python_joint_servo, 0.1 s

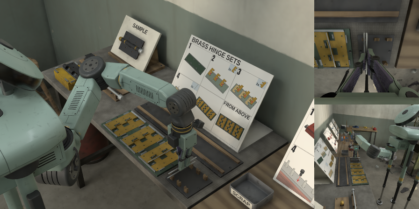R joints -42 107 77 121 69 92 -81, 588 -151 62, 0 0 -100, -2 -100 0, 3. Torso joints 569. Camera -57 -908 1025, 48 65 -59, 78 -62 -5
arm.servo_j([-0.724, 1.874, 1.339, 2.114, 1.197, 1.603, -1.407])
arm.gripper.move(0.003)
torso.move(0.569)

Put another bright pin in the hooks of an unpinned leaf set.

arm.servo_j([-0.870, 1.836, 1.299, 2.160, 1.202, 1.642, -1.315])
arm.gripper.move(0.000)
